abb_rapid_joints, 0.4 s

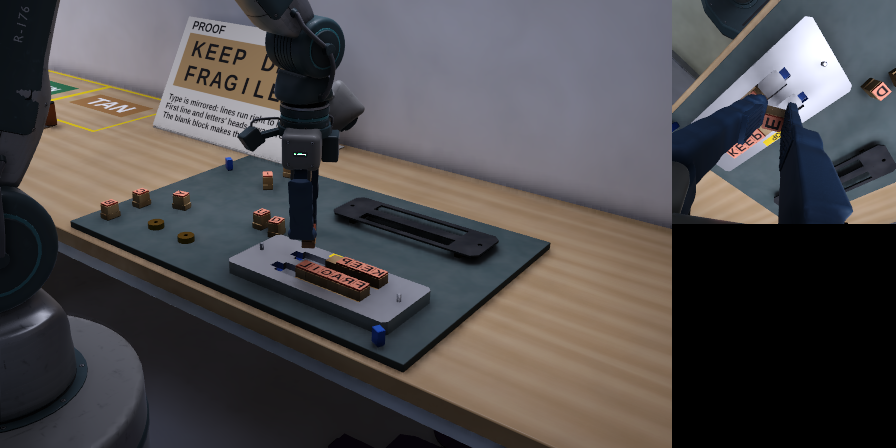R joints 8 14 123 0 43 45, 448 -57 86, -1 0 -100, 80 60 0, 20. Torso joints 125. Base. Camera -260 -699 523, 70 58 -41, 64 -77 1
MoveAbsJ [7.8,14.3,123.1,0.1,42.8,45.3], vmax, fine, tool0;
g_MoveTo 20.3;
Set_torso [124.9];
Set_base [0.0,0.0,0.0];

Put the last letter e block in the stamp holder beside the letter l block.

MoveAbsJ [8.0,13.7,126.4,0.1,40.5,77.3], vmax, fine, tool0;
g_MoveTo 0.4;
